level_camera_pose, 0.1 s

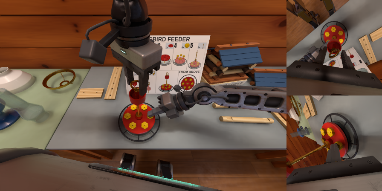R 33 372 195, -76 65 0, 65 76 2, 0. L -19 197 193, 0 100 0, -67 0 74, 45. Base. Head 10 52. Camera 445, 0 78 62, 100 0 0
R508593299424565500565576502000 L495549298500600500433500574045 B500500500 E500500

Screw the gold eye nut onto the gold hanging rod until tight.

R509595299425567499567575502000 L495549299500600499406501535045 E500499
